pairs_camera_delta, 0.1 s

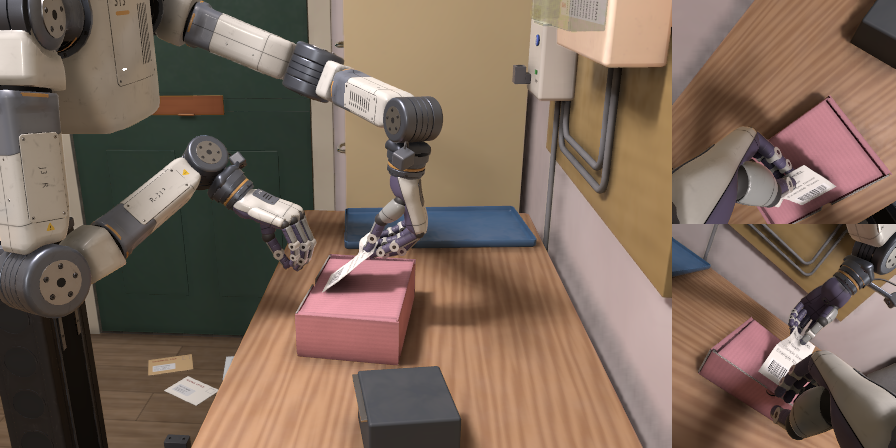R -73 61 1170, 22 93 29, 95 -15 -27, 10, tips 15 35 124, 21 59 125, 4 60 125, -12 60 121, -28 62 109. L 63 40 1129, -66 64 40, -73 -67 -13, 0, tips 16 -40 125, 22 -51 126, 4 -53 125, -12 -47 122, -27 -49 109. Base. Camera 1331, -2 -94 -34

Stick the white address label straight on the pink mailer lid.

R: position x=+24 y=+1 z=-2 rotation rx=+0.7 ry=-1.1 rz=+3.3 grip=+1 thumb thumb_x=+0 thumb_y=+0 thumb_z=+0 index index_x=+0 index_y=+1 index_z=+0 middle middle_x=+0 middle_y=+0 middle_z=+1 ring ring_x=+0 ring_y=+0 ring_z=+0 little little_x=+0 little_y=+1 little_z=+0 | L: position x=+10 y=+14 z=+3 rotation rx=+0.0 ry=+0.1 rz=-0.1 grip=+1 thumb thumb_x=+1 thumb_y=-8 thumb_z=-2 index index_x=-1 index_y=+6 index_z=-2 middle middle_x=+0 middle_y=+2 middle_z=-1 ring ring_x=+0 ring_y=+0 ring_z=+0 | base forward=+0 left=+0 turn_left=+0.0
